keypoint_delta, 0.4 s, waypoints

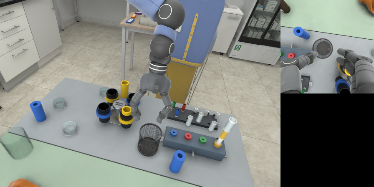R 76 487 449, -6 96 -28, -99 -1 16, 60, tips 0 -42 177, 15 41 178, -15 41 178. Base. Camera 1549, 6 64 76, 100 -9 0

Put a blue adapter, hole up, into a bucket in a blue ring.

R615520396509497496499499491t500500500i500500500m500500500 B500500500
